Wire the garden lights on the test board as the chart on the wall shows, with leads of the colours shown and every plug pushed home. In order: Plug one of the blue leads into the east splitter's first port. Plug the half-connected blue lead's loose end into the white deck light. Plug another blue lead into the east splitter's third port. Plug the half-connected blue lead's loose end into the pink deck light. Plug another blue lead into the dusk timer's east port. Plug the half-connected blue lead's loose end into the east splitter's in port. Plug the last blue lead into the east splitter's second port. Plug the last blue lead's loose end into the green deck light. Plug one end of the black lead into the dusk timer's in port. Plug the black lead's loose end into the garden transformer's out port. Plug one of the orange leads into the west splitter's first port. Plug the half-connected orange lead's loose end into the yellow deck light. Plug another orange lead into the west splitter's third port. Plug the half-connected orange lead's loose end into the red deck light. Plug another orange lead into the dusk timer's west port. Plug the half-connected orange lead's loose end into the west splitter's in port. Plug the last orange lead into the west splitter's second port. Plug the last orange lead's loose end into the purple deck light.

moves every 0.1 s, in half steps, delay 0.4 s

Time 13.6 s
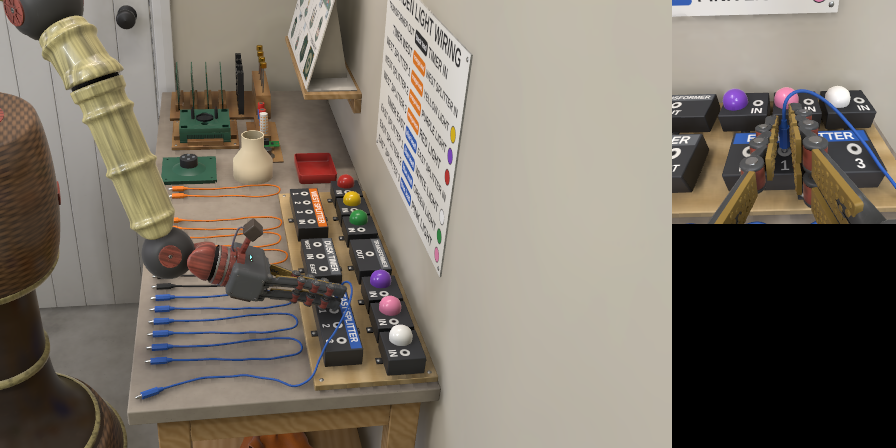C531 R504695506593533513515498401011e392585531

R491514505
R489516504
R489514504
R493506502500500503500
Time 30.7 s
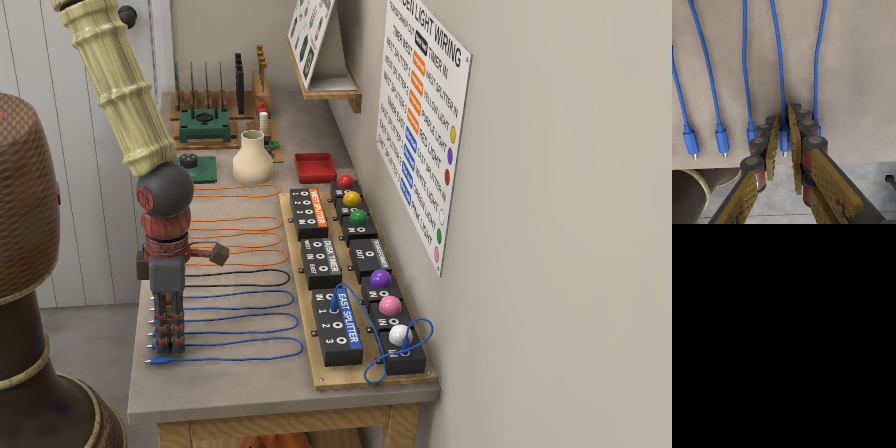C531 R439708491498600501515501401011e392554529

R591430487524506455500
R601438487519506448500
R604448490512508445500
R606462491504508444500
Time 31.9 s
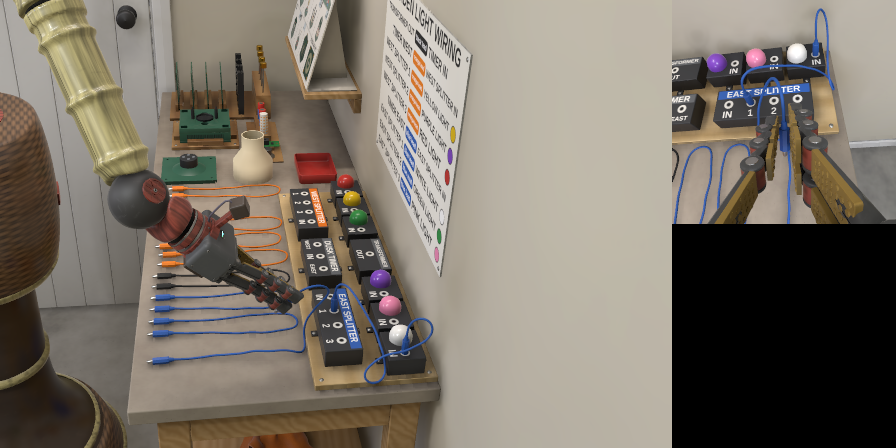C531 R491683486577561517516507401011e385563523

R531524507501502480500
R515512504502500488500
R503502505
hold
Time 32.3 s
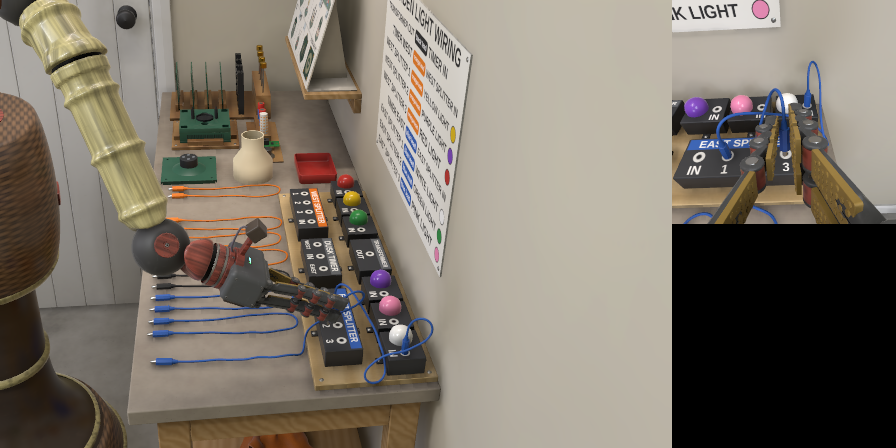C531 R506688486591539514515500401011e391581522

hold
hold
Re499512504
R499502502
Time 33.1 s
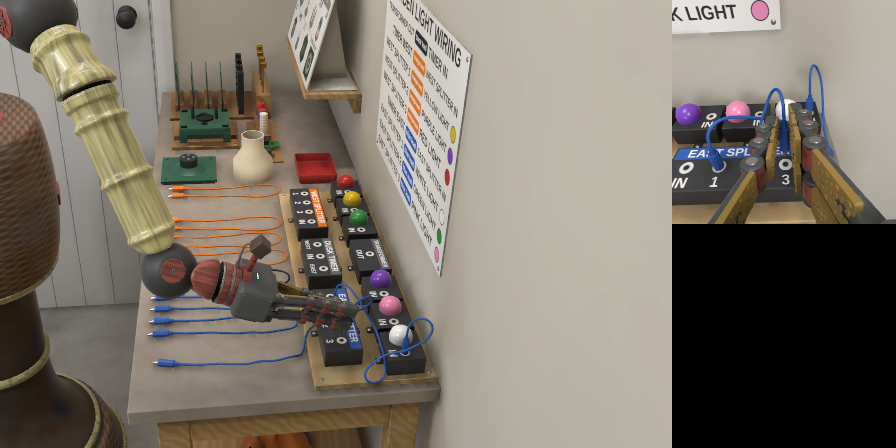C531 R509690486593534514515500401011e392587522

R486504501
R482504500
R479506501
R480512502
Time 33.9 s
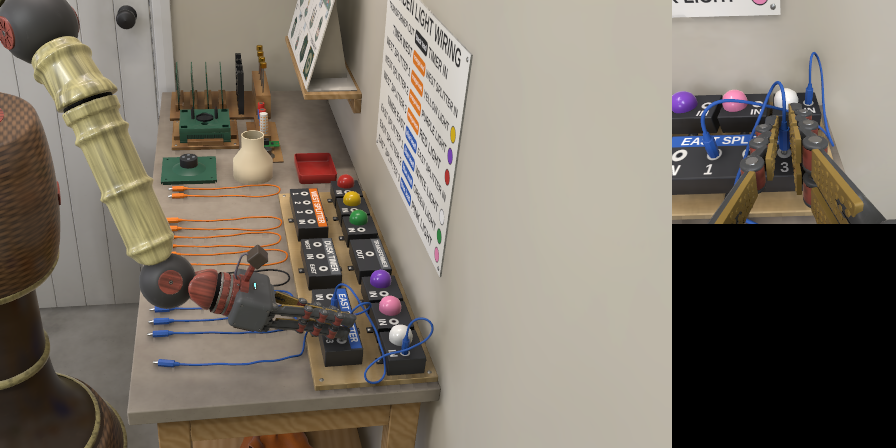C531 R507695486593533513515498401011e392591521

R489518507
R489518507
R488518505
R491514505502500504500
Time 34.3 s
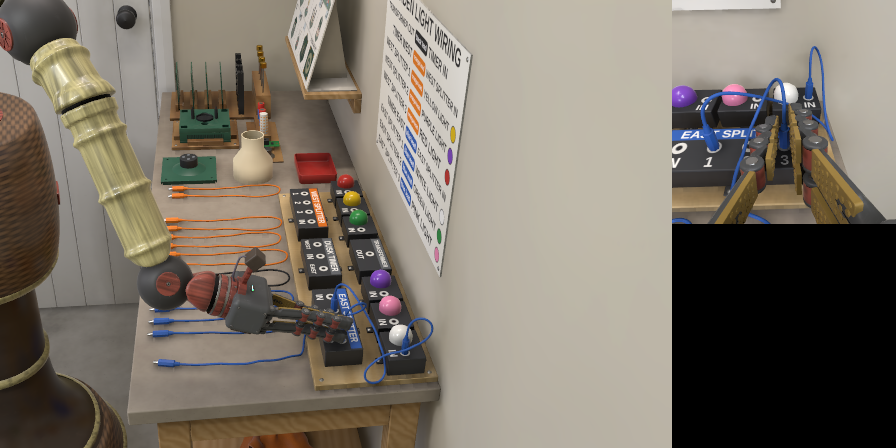C531 R506697486593534513515497401011e392591521

R495504503502500501500
R499500502
R499498502500500500500
hold
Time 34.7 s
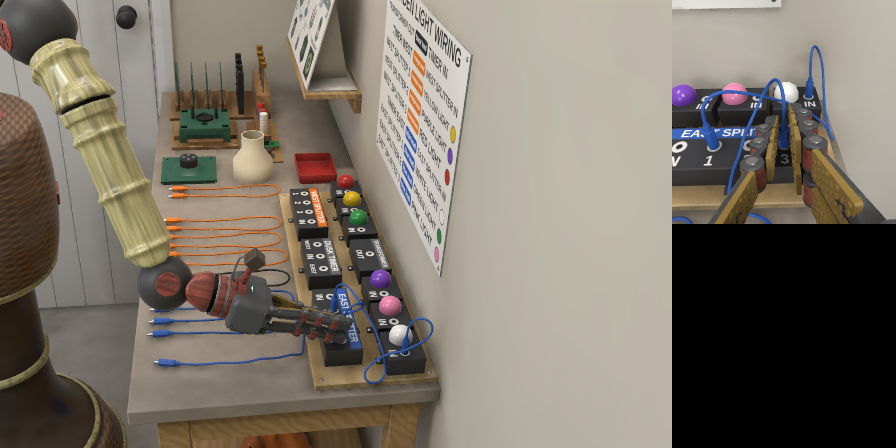C531 R506697486593534513515498401011e392592521

hold
hold
R496496502
hold
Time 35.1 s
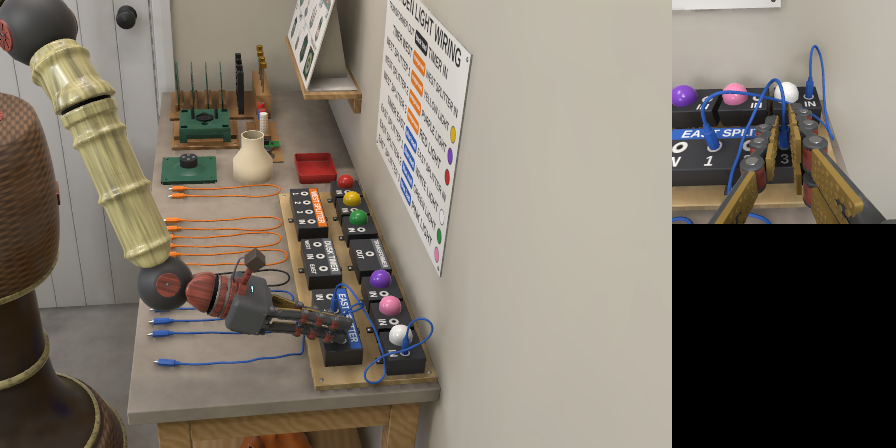C531 R506697486593534513515498401011e392591521

hold
hold
R496494502
hold
hold
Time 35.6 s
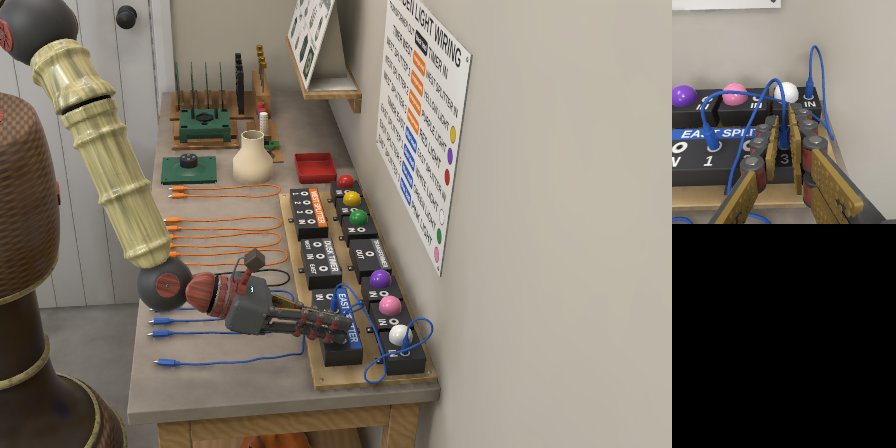C531 R506697486593534513515498401011e392591521

hold
R496494502500500500510
R496494502500500500508
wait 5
R487494500
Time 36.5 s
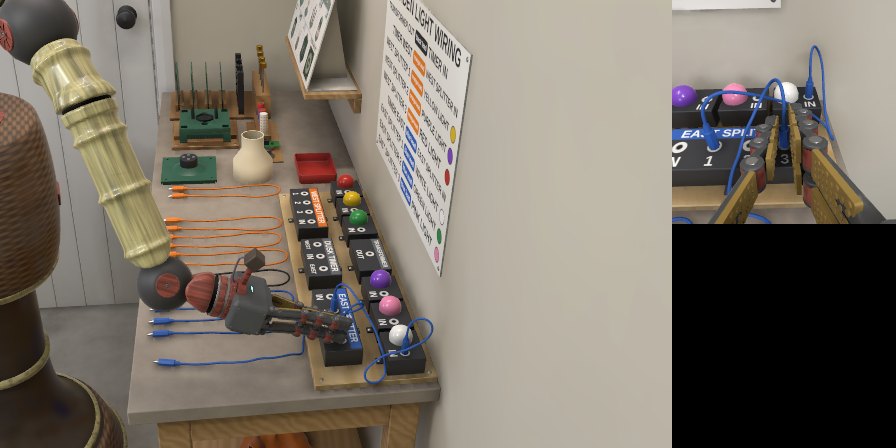C531 R506697486593534513515498401011e392591521

R471490497
R447476492502500504500
R429462488502502510500
R424448489504504524500
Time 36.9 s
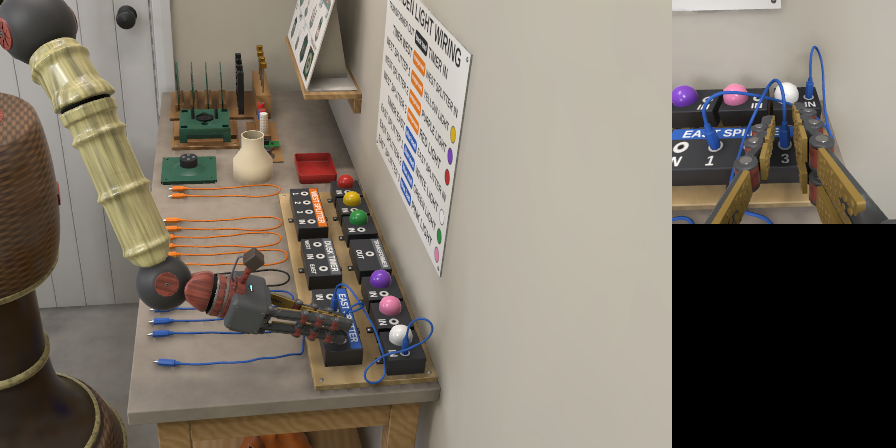C531 R506696486593534513515498401019e391590521

R428444493504504539500
R430444491506504549500
R424458492508504553500
R415474490511502556500
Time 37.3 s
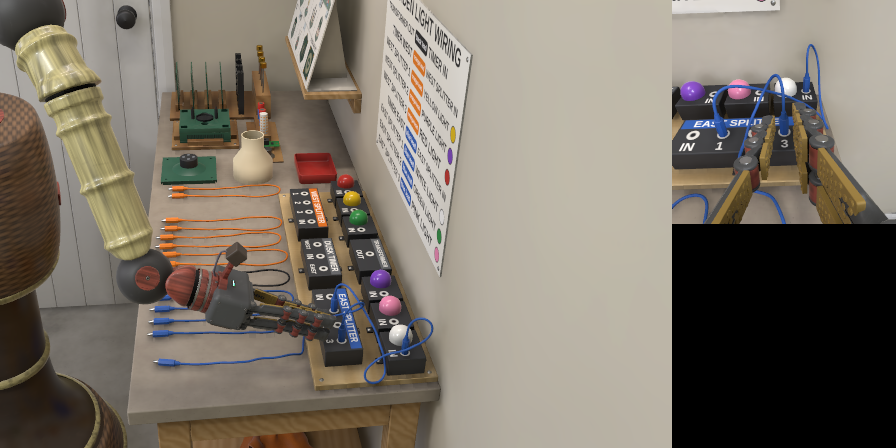C531 R495692484591538512514500401019e385578521

R412488490513502557500
R410504490510502557500
R410516493507500558500
R414526494503500557500
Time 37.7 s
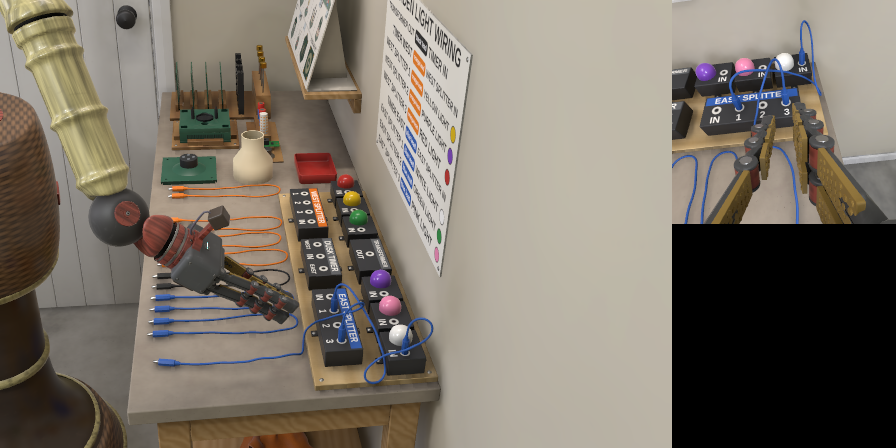C531 R480683483575565512509508401019e380556523

R419534495497500557500
R427544497488502555500
R434550498481502552500
R448548501479504545500
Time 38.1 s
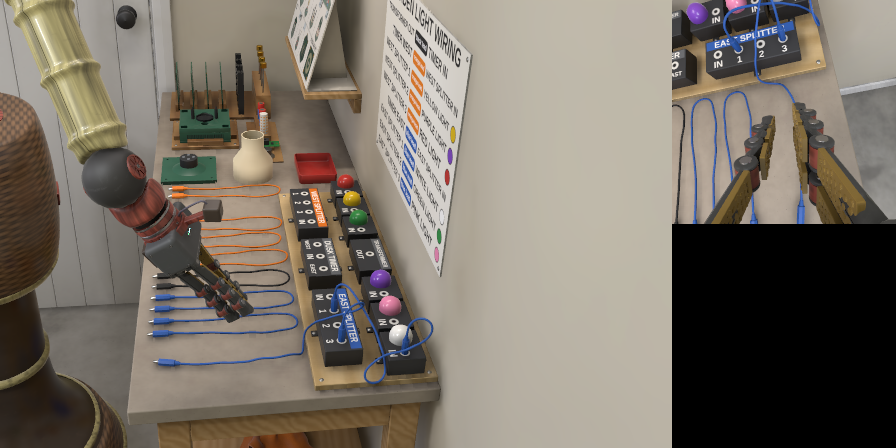C531 R463685481546587517503518402019e381547522

R459538500480504538500
R473526498486504527500
R483516499490502518500
R491506498
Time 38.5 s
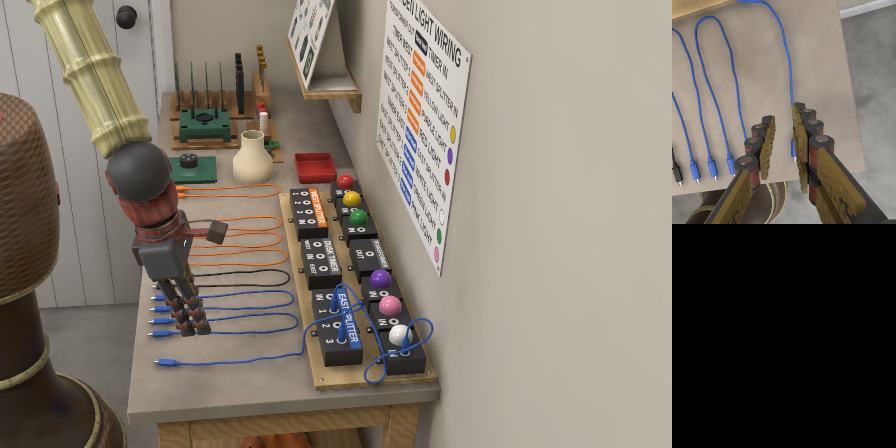C531 R449694481512599510497510401019e388550524

R494500501
R496498502499500502500
hold
hold
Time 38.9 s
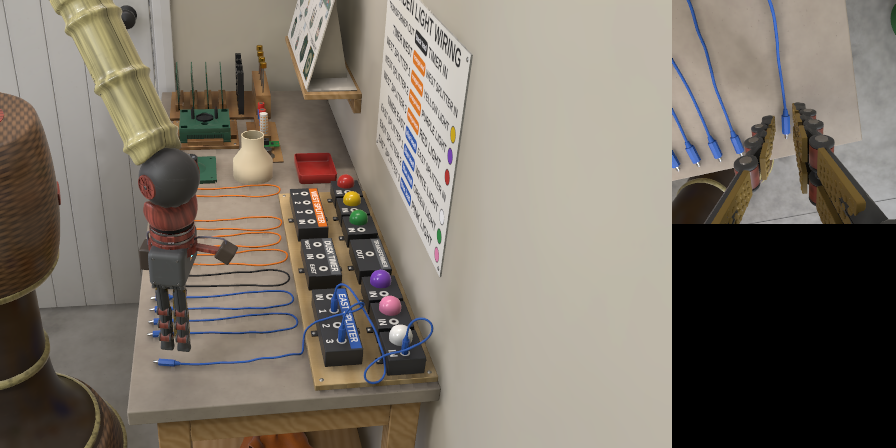C531 R444700480496600501494501400019e392553525

R499510502
R496526502
R495540503
R497540500
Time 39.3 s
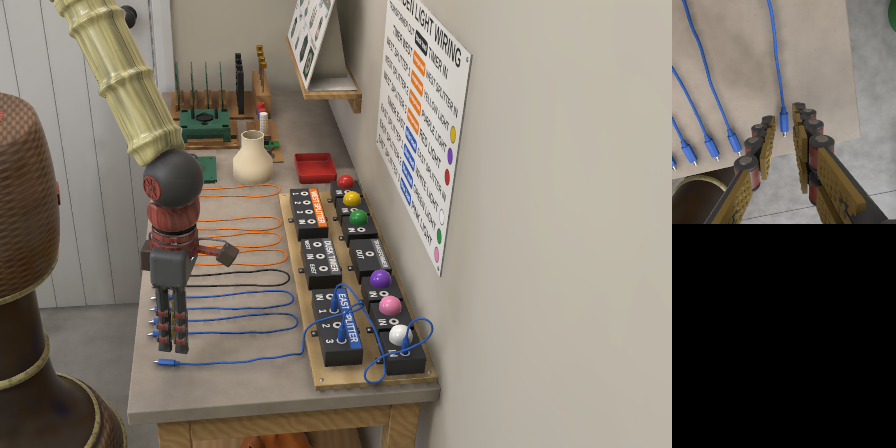C531 R444700480495600500494500400019e392553525

R496536502
R496526502
R496512502498500499500
hold
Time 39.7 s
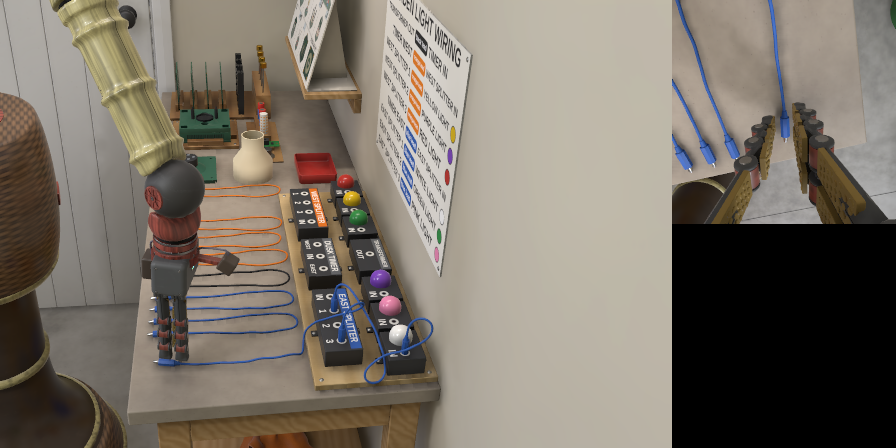C531 R444706481494600500494500400019e394558524

R497500503
hold
hold
R499500502500500500489
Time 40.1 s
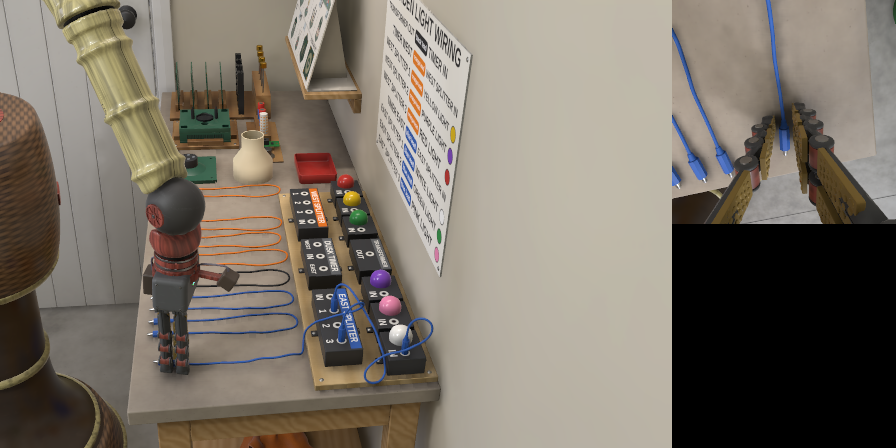C531 R443711481495600500494500400019e395560523

hold
hold
hold
hold
hold
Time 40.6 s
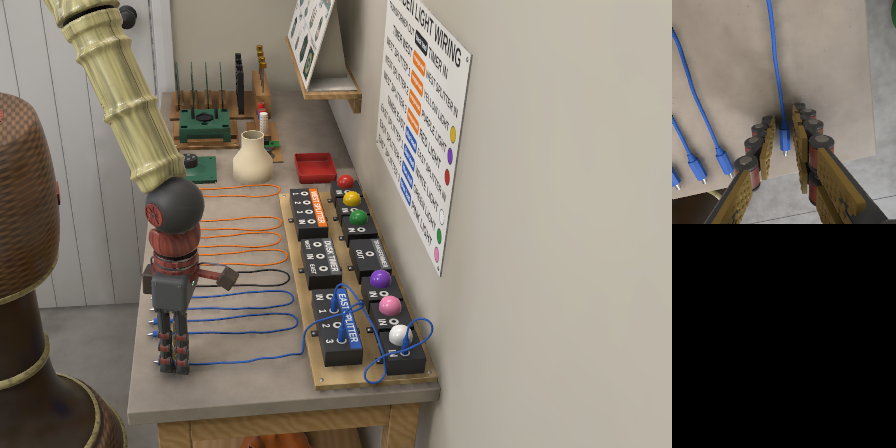C531 R443711481495600500494499400019e395560523

hold
hold
R497498503502500501497
R496498502502500501497
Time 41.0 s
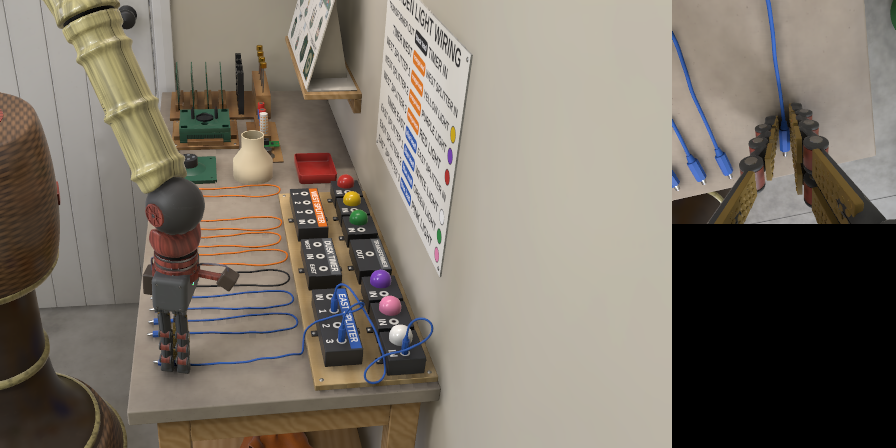C531 R444711480495600499494499400011e395560523

R497492503501500498497
R500478503502500494497
R506454502506498489497
R514430501510498485497
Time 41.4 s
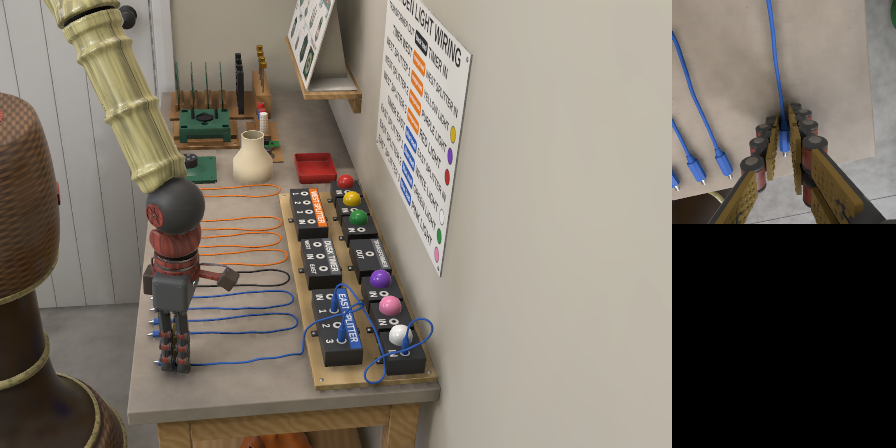C531 R444711480494600500494499400011e395561523

R535414505513498477497
R561408511517498470497
R584410517519500464497
R602414521519500458497
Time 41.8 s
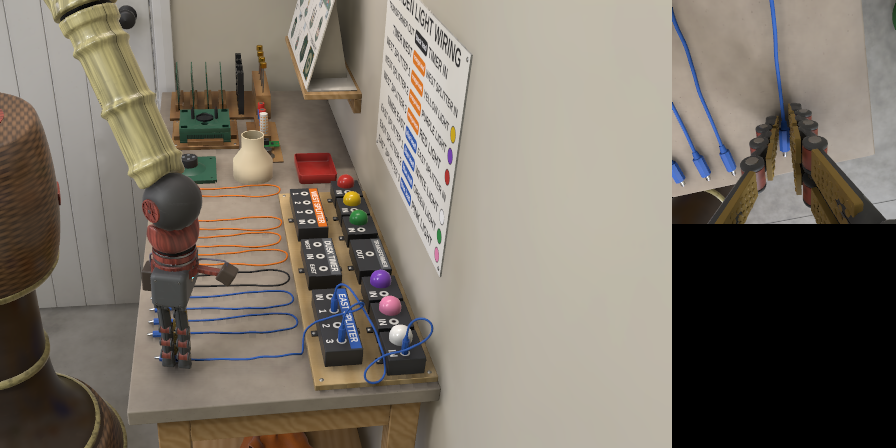C531 R445706481499600502495502400010e392555524

R612422525513500456500
R621430527507502454500
R627446532501502454500
R630458534495502452500
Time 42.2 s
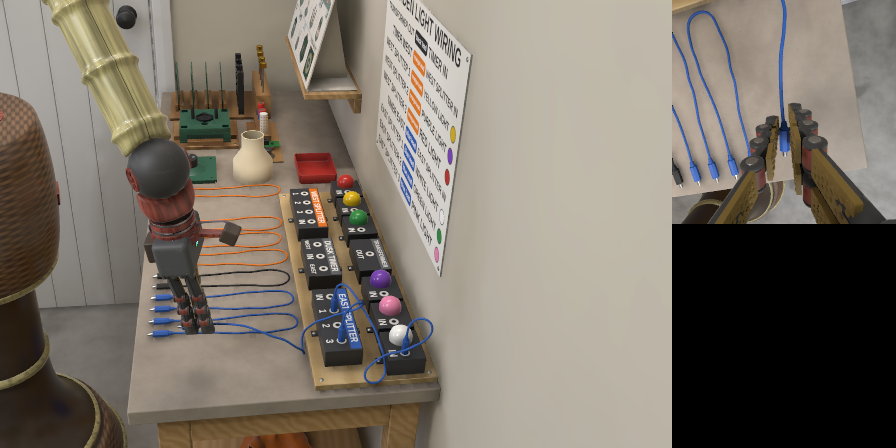C531 R458689483520597513497514401010e387548525

R633468534491502451500
R631478535489502450500
R629486536488500451500
R624492535488500451500
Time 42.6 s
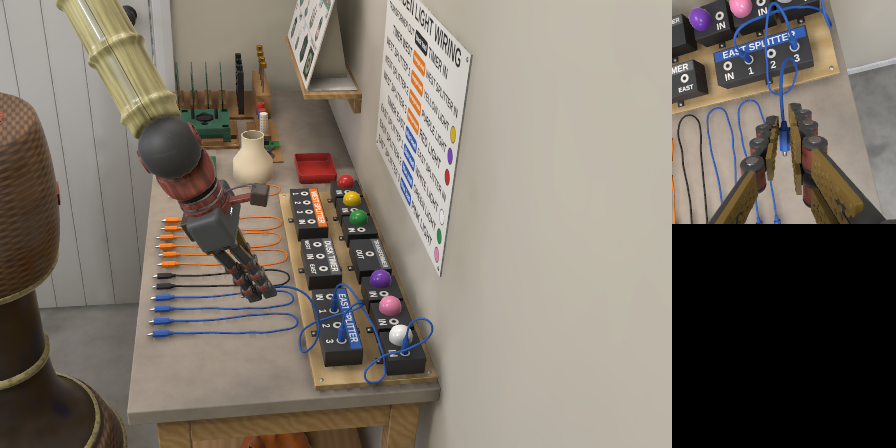C531 R483677489547587516501518402010e389548529

R611506532490500456500
R588530525491500461500
R564552516493500468500
R548564511493498474500
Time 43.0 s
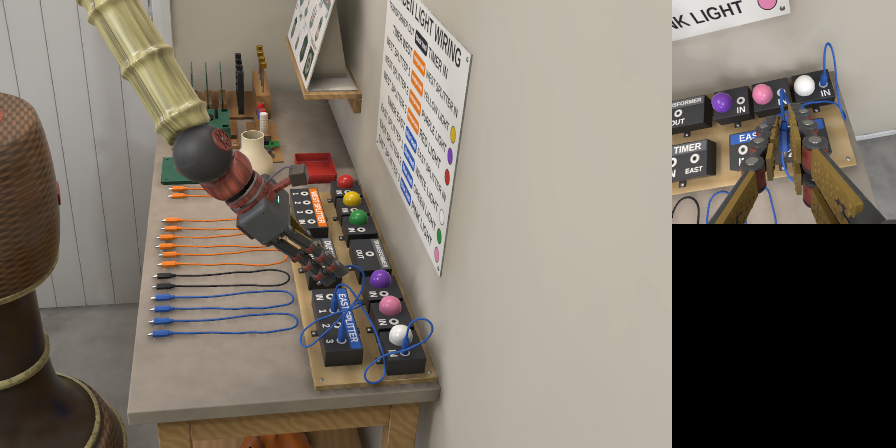C531 R510674495572568510505509401011e395558534

R535560505497498479500
R522544505497500485500
R510524503
R502506504498500496500
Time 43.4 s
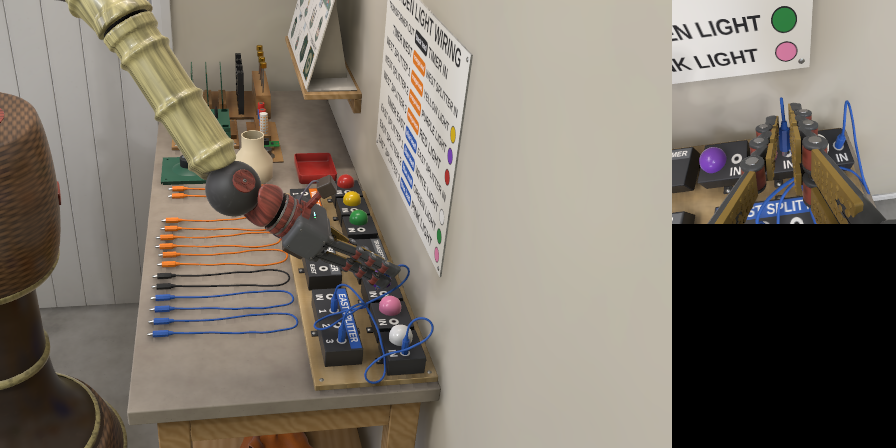C531 R527682500586550508508502400011e401579535

hold
hold
hold
R500512503496500499500
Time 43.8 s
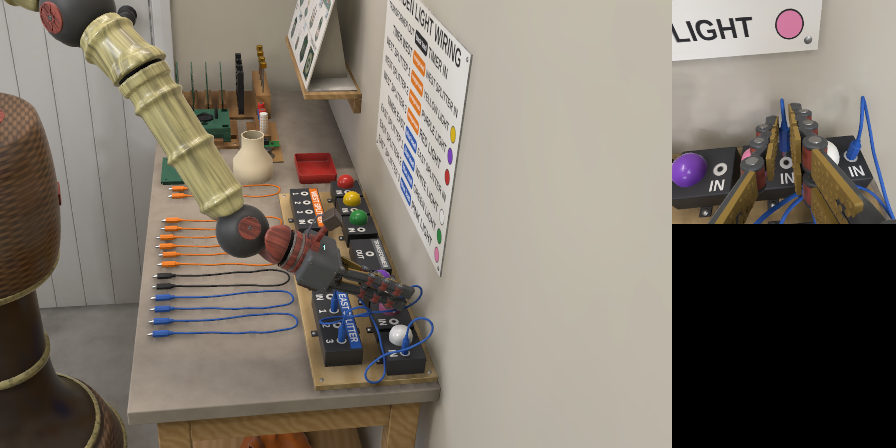C531 R532690500590543507508500400010e403588535

R502524501493500499500
R497528503
R494516501
R486508501
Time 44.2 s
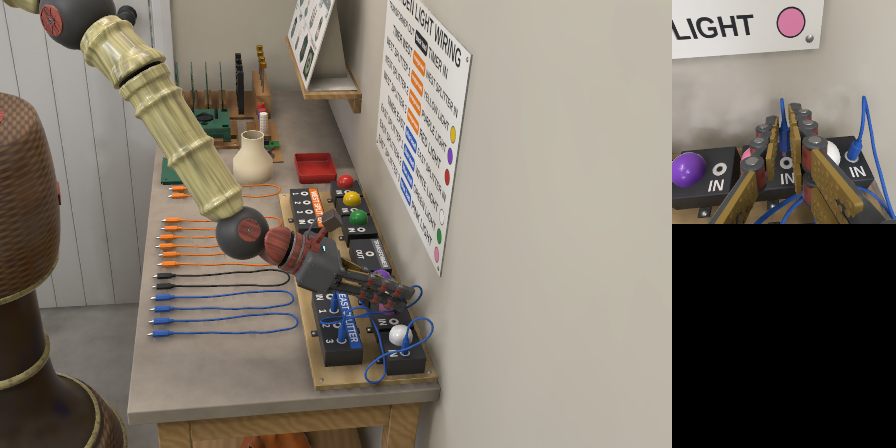C531 R532691500590543508509500400011e403589535

R479506501
R476506501
R475510502501502506500
R479518503
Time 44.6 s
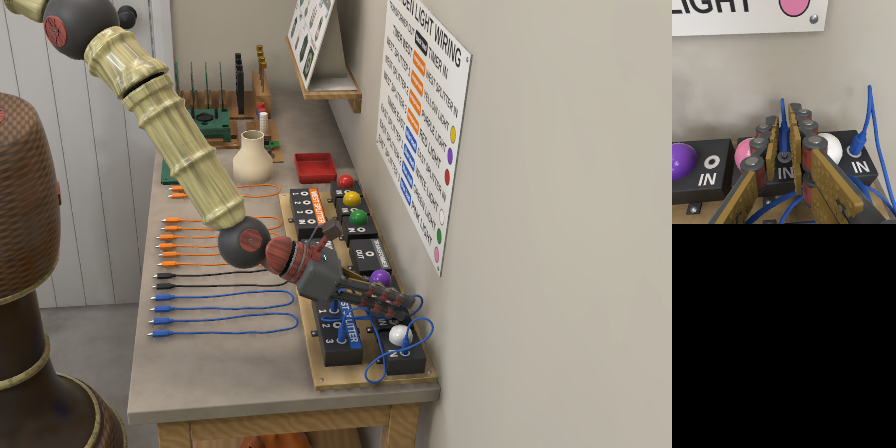C531 R532695500591542506509496400011e403593535

R483526504499500507500
R488528505
R488528505
R488524505501500506500
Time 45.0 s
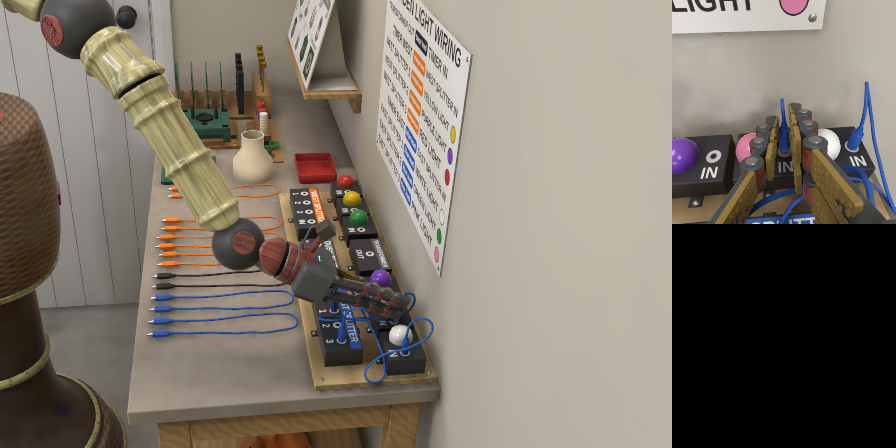C531 R530695500591542506508496400011e402592535

hold
hold
hold
R492512504502500504500
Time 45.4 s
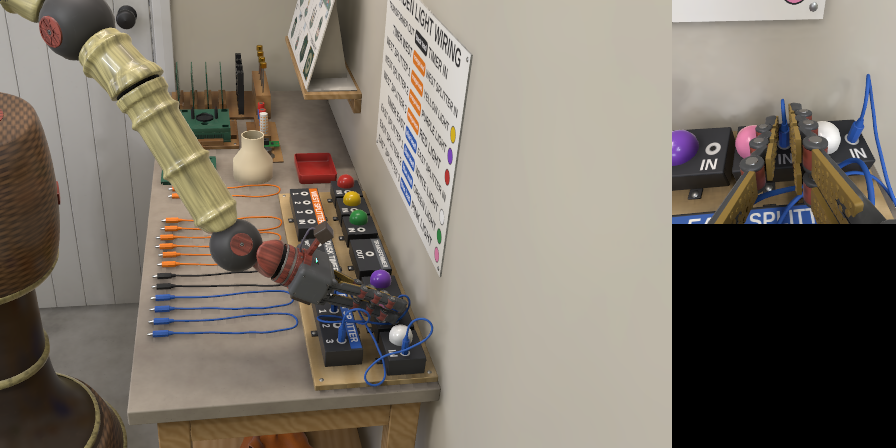C531 R529697500590542506508496400011e402593535

R496502502502500501500
R496500502
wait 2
R496494502
R496494502500500500500
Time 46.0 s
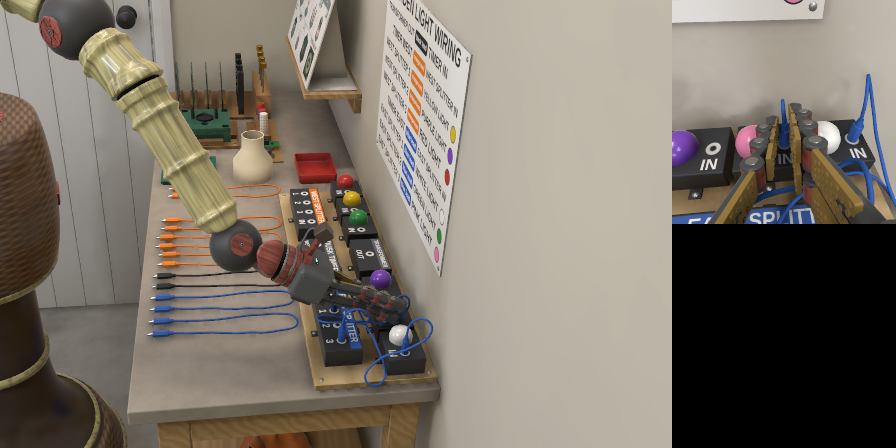C531 R529697500590543506509496400011e402593534

hold
hold
R496494502500500500510
R496494502500500500508
hold
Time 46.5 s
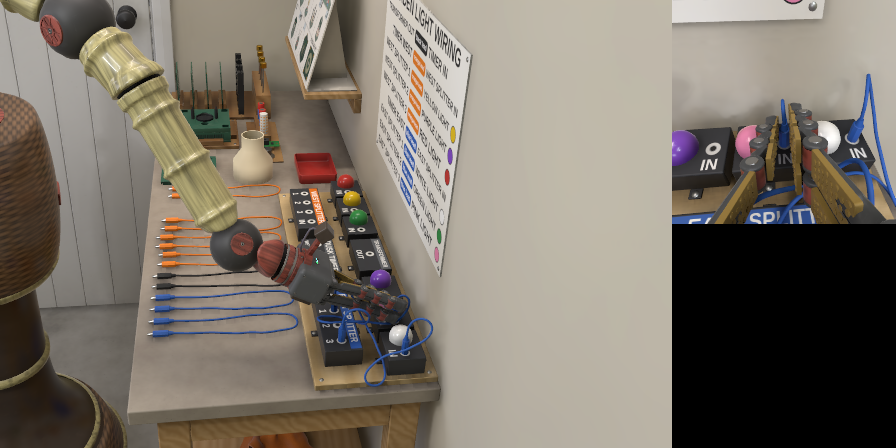C531 R529697500590543506509496400011e402592535

hold
hold
hold
hold
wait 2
